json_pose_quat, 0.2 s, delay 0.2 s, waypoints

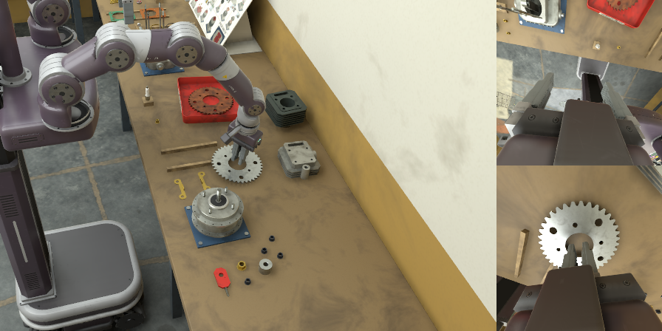R 530 -223 38, -9 7 -99, 64 -76 -11, 14. L 286 220 311, 1 1 -100, -1 -100 -1, 94. Base. Camera 61 -1376 1199, 29 66 -69, 94 -32 9
{"right": {"position": [0.530, -0.223, 0.038], "rotation": [0.047, -0.938, -0.341, 0.029], "gripper": 0.014}, "left": {"position": [0.286, 0.220, 0.311], "rotation": [0.004, -1.000, 0.004, -0.003], "gripper": 0.094}, "base": [0.000, 0.000, 0.000]}

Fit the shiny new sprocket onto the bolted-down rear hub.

{"right": {"position": [0.529, -0.222, 0.026], "rotation": [0.050, -0.938, -0.341, 0.031]}, "left": {"position": [0.285, 0.221, 0.311], "rotation": [0.000, -1.000, 0.000, 0.000]}}
